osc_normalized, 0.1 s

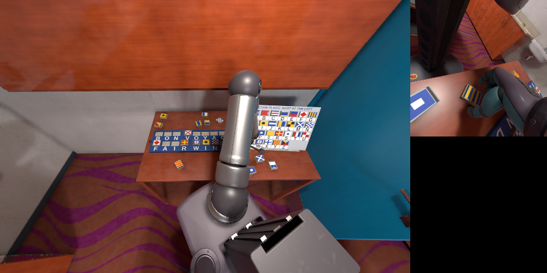R 242 -210 46, 0 0 -100, -20 98 0, 46, tips 15 5 124, 15 88 126, 6 44 74, -10 40 66, -21 39 60. Base. Camera 6 116 831, 52 -29 -81, -48 -88 0

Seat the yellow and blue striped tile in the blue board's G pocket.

[0.000, 0.001, -0.022, 0.000, 0.000, 0.000, 0.25, 0.000, 0.074, 0.000, 0.000, -0.069, 0.000, 0.000, 0.000, 0.000, 0.000, 0.000, 0.000, 0.000, 0.000, 0.000, 0.000, 0.000, 0.000]
